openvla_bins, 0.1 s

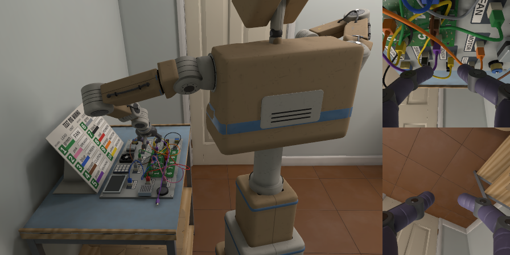R 462 -105 1374, -3 81 58, -89 24 -38, 26, tips 0 -21 146, 0 21 147. L -188 67 1395, 8 44 90, -100 6 6, 27, tips 0 21 146, 0 -22 147. Base. Camera 772, -5 -89 -45

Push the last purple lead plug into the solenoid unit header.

128 128 128 128 128 128 52 128 128 128 128 128 128 117 123 113 114 127 130 49 128 128 128 128 128 128 128 128 128
